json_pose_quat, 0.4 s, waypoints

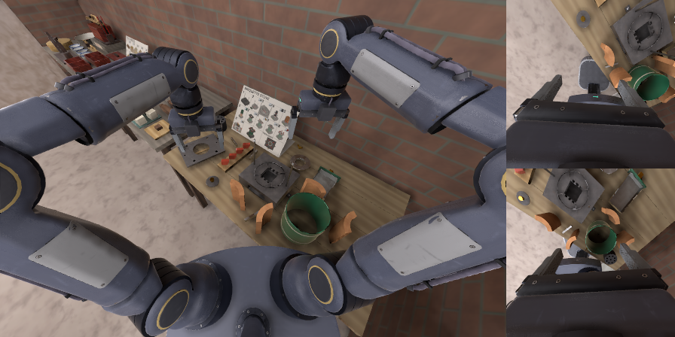R 407 -197 1261, 0 0 -100, -5 -100 0, 110. L 424 129 1215, 0 0 -100, 6 -100 0, 108. Base. Camera 45 -4 1592, 60 -4 -80, -6 -100 0
{"right": {"position": [0.407, -0.197, 1.261], "rotation": [0.000, -1.000, 0.023, 0.001], "gripper": 0.110}, "left": {"position": [0.424, 0.129, 1.215], "rotation": [0.000, -1.000, -0.030, 0.002], "gripper": 0.108}, "base": [0.000, 0.000, 0.000]}

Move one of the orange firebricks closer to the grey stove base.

{"right": {"position": [0.417, -0.280, 1.174], "rotation": [0.001, -0.988, 0.154, -0.001]}, "left": {"position": [0.430, 0.070, 1.089], "rotation": [0.001, -0.984, -0.180, -0.001], "gripper": 0.046}}
